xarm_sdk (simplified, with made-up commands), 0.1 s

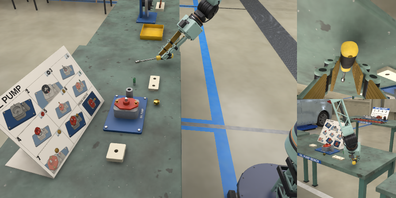R 736 -479 63, 64 30 -71, -43 90 -1, 31. Camera 714 712 691, 7 -77 -63, -99 -10 2
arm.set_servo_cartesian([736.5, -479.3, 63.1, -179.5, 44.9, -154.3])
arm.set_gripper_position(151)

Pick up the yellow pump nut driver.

arm.set_servo_cartesian([749.8, -452.7, 105.1, -177.5, 42.1, -146.9])
arm.set_gripper_position(1)
